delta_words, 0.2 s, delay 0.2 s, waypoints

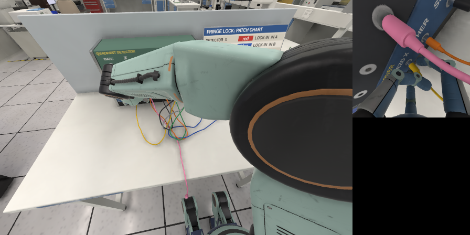R -183 355 439, -11 73 68, 12 69 -72, 31, tips 0 29 108, 18 10 142, -19 9 143. Base. Head -9 49. Camera 1276, 0 75 66, 100 0 0

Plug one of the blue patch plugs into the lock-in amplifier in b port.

R right 1 up 1 near 1 tipaway 0 close 5t500500501i497499503m504499502 B500500500 E499500
